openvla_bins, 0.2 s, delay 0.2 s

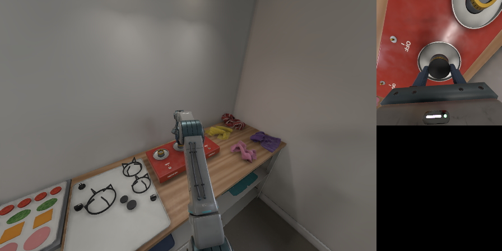R -55 124 958, 1 86 51, -93 -19 33, 54. Base. Camera 711, 0 -86 -51

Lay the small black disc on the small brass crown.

127 124 125 128 128 128 155 128 128 128
